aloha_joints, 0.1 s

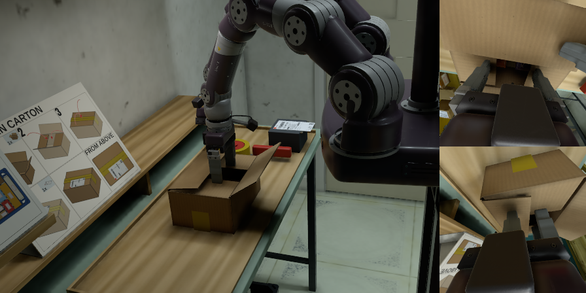R joints 8 43 29 83 46 36 47, 481 -151 147, 3 42 -91, -100 9 1, 0. L joints -35 50 19 82 0 30 29, 423 -68 131, -1 1 -100, -10 -99 -1, 94. Torso joints 785. Base. Camera 69 1061 740, 28 -87 -41, -96 -26 -9
[-0.616, 0.876, 0.331, 1.424, -0.003, 0.519, 0.514, 1.00, 0.133, 0.751, 0.499, 1.457, 0.808, 0.620, 0.821, 0.00, 0.785, 0.000, 0.000, 0.000]

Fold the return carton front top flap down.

[-0.614, 0.880, 0.331, 1.421, -0.002, 0.519, 0.510, 1.00, 0.134, 0.769, 0.508, 1.445, 0.820, 0.612, 0.805, 0.00, 0.785, 0.000, 0.000, 0.000]
